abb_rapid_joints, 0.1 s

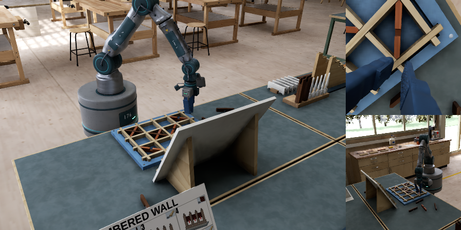R joints -14 32 115 1 33 3, 505 117 65, 0 1 -100, -16 99 1, 18. Torso joints 170. Base. Camera 1267 -1145 825, -50 72 -47, 82 57 0
MoveAbsJ [-13.5,31.9,115.1,1.3,32.7,3.4], vmax, fine, tool0;
g_MoveTo 18.5;
Set_torso [169.6];
Set_base [0.0,0.0,0.0];

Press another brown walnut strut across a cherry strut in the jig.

MoveAbsJ [-15.0,36.7,105.4,1.1,37.5,17.7], vmax, fine, tool0;
g_MoveTo 18.0;
Set_base [0.0,-0.1,0.0];
